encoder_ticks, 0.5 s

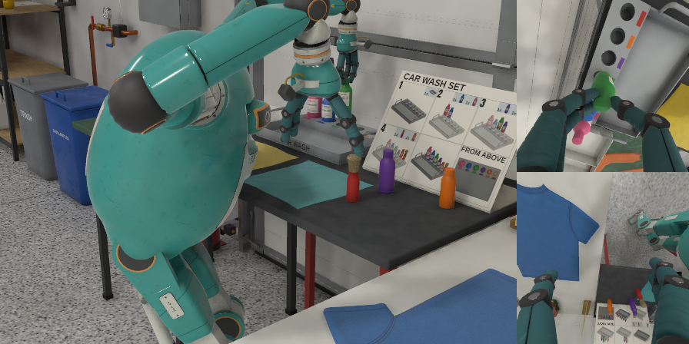R joints -48 92 97 115 -60 103 66, 289 -429 1115, 14 16 -98, -77 63 0, 126, tips 0 -75 146, 12 74 147, -12 74 147. L joints 80 105 -65 75 -76 89 -129, 424 620 993, 0 3 -100, -51 -86 -2, 15, tips 0 17 144, 12 -13 146, -12 -16 146. Torso joints 437. Base. Camera 218 -1568 1468, -3 94 -34, 100 3 -1
1505,3093,3147,3361,1367,3216,2799,126,0,-75,146,12,74,147,-12,74,147,2959,3245,1314,2900,1189,3064,581,15,0,17,144,12,-13,146,-12,-16,146,437,0,0,2048

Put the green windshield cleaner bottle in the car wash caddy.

1505,3093,3147,3361,1367,3216,2798,126,0,-75,146,12,74,147,-12,74,147,2940,3240,1305,2880,1187,3038,529,0,0,-6,133,12,6,137,-12,4,137,437,0,0,2048
